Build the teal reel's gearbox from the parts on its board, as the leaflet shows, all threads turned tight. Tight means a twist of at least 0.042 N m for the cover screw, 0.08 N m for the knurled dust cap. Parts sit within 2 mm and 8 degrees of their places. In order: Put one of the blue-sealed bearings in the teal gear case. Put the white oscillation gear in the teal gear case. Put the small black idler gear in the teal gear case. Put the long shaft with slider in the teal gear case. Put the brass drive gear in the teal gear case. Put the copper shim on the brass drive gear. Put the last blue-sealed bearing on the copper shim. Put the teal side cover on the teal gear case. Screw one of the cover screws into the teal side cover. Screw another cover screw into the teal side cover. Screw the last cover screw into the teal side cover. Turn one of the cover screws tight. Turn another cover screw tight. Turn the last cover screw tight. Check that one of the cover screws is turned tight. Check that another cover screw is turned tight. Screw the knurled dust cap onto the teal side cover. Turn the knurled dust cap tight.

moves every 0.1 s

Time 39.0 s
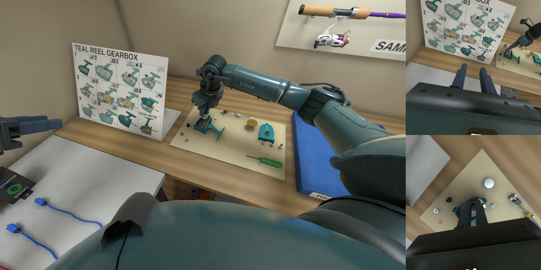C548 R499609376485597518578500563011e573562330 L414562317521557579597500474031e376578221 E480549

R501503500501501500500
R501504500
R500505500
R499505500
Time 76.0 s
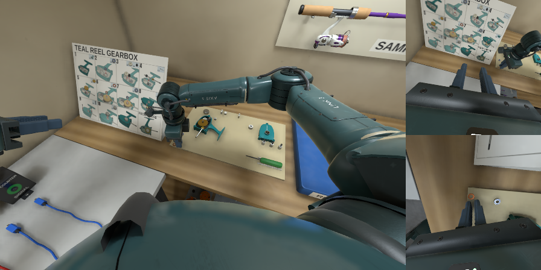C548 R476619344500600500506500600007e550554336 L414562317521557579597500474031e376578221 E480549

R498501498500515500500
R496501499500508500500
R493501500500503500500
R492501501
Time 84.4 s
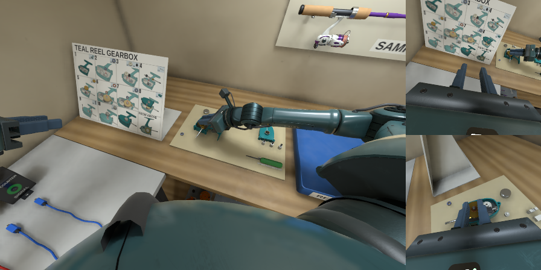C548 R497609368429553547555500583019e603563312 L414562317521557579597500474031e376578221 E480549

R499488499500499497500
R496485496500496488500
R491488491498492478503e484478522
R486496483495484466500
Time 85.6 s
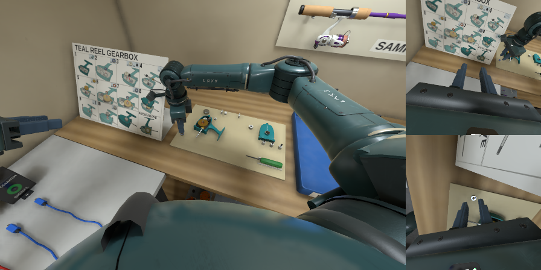C548 R478611356501600500488500599024e550548336 L414562317521557579597500474031e377578221 E480549

hold
hold
hold
R500501500
R500503501
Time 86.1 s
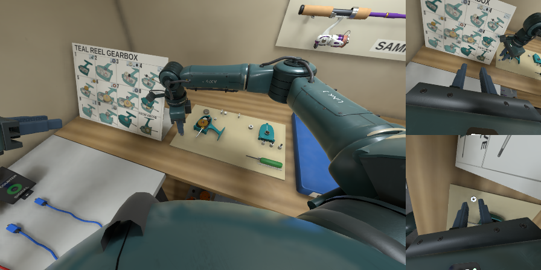C548 R478611356500600501488500599024e550549336 L414562317521557579597500474031e376578221 E480549

R500505501
R500505500
R500505500500500500497
R500505500
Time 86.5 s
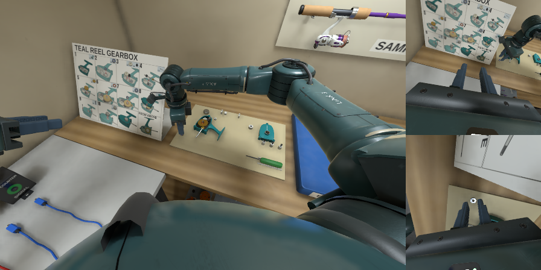C548 R478614357500600501488499599021e550550336 L414562317521557579597500474031e376578221 E480549

R500505500
R500505500
R500505500500501500500
R500505500
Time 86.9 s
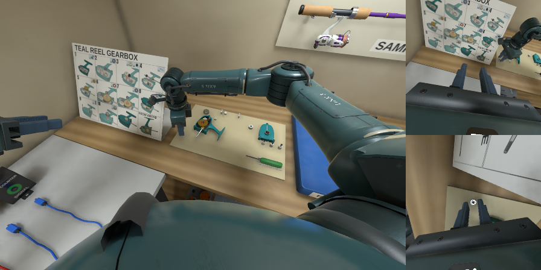C548 R478616357500600500489500599021e549551336 L414562317521557579597500474031e376578221 E480549

R500505500
R500506500
R500506500
R500506500
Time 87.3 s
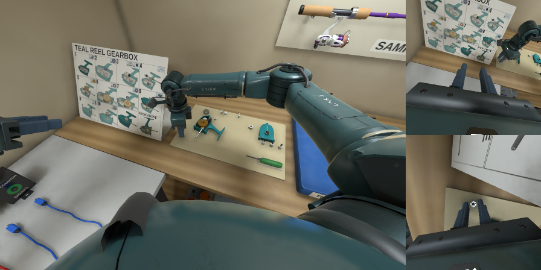C548 R478618357500600500489500599021e549552336 L414562317521557579597500474031e376578221 E480549

R500506501
R500506501
R500505500
R500500500
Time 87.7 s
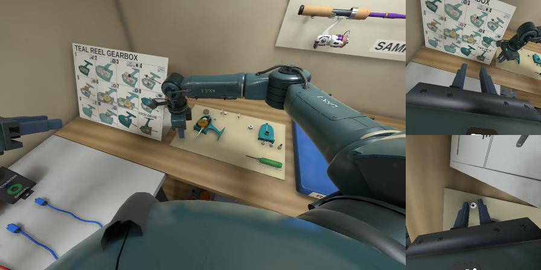C548 R481618356500600500490500599020e552552334 L417561316522557579596500474031e379577221 E480549

hold
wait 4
R500499500
R500499500500500500495
R500499500
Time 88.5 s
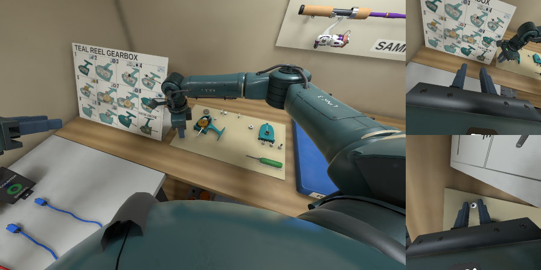C548 R478619357500600500489500599016e549553336 L414562317521557579597500474031e376578221 E480549

R500499500500500500495
hold
R500500500500500500496
hold
R500500500500500500496
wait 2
R501494500
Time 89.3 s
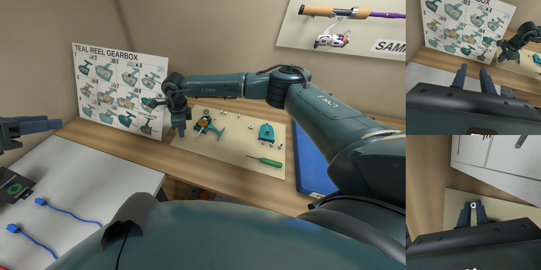C548 R478619357500600500489500599013e549552336 L414562317521557579597500474031e376578221 E480549

R503488500
R511479498
R521475498
R530475504499503500500
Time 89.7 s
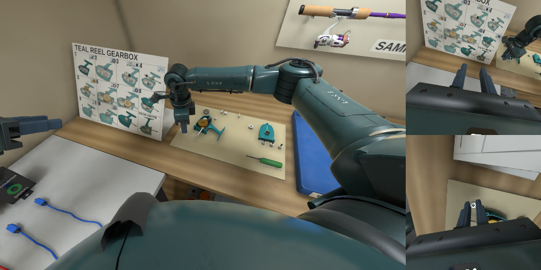C548 R482611356500600501489499599013e555549336 L414562317521557579597500474031e377578221 E480549

R535479511499507500500
R534487520500510500500
R528495525500511500500
R518502521500508500500
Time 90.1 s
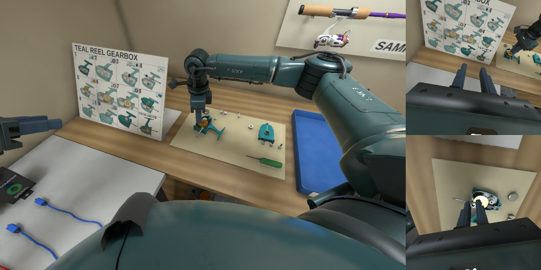C548 R496605364500600500502500600013e566546335 L414562317521557579597500474031e376578221 E480549

R510505512500504500500
R504504505500502500500
hold
hold
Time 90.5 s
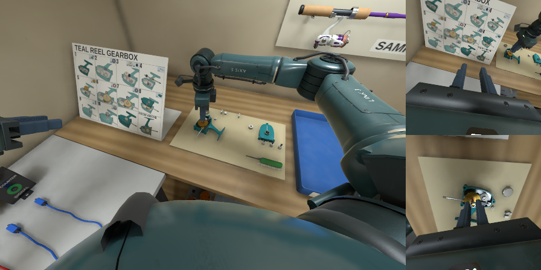C548 R499606367500600500506500600013e567546335 L414562317521557579597500474031e376578221 E480549

hold
hold
R500502499
R499504499
R499506499500499499500
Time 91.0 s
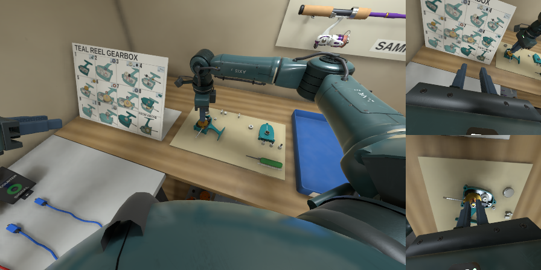C548 R499607367500600500506500600013e567547335 L414562317521557579597500474031e376578221 E480549

R500506499
R500506500500500500500
R500505500
R500505500
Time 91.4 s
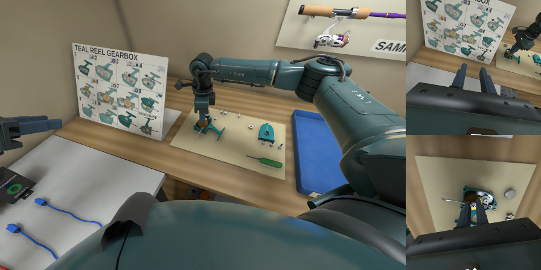C548 R498609367500600500506500600013e566548335 L414562317521557579597500474031e376578221 E480549

R500506500
R500506500
R500500500
hold
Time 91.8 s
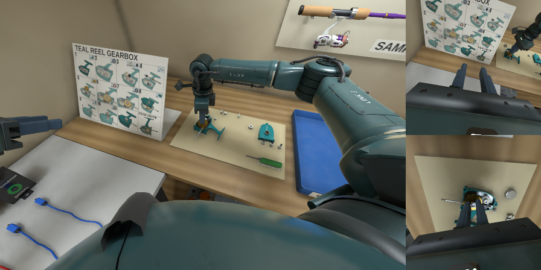C548 R501609366500600500506500600013e569547334 L417561316522557579596500474031e379577221 E480549

hold
hold
hold
hold
R500500500500500500510
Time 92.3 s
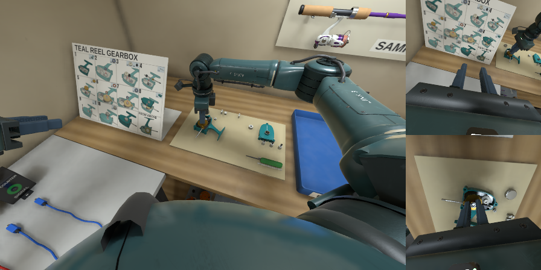C548 R498610367500600500506500600013e566548335 L414562317521557579597500474031e376578221 E480549

R500500500500500500505
hold
hold
hold
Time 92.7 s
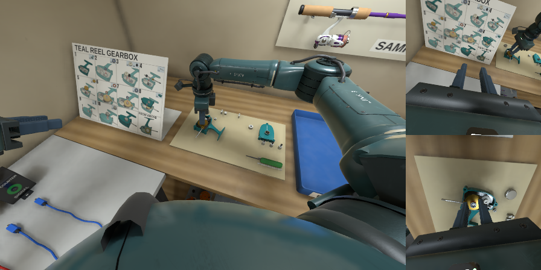C548 R498610367500600500506500600020e566548335 L414562317521557579597500474031e376578221 E480549

hold
hold
hold
R500498500
R500494500
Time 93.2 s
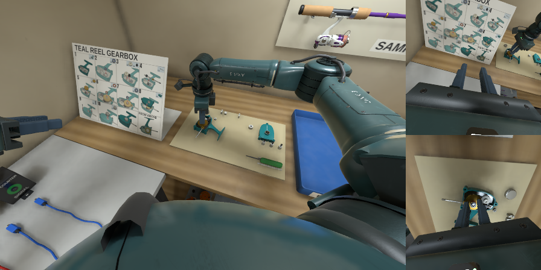C548 R498609367500600500506500600018e566548335 L414562317521557579597500474031e376578221 E480549

R500493500
R500496500
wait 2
R501501500
R501501500500500500491
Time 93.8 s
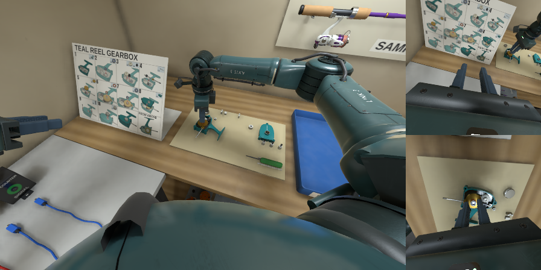C548 R498608367500600500506500600018e566547335 L414562317521557579597500474031e376578221 E480549

R501501500
hold
hold
hold
R500502500
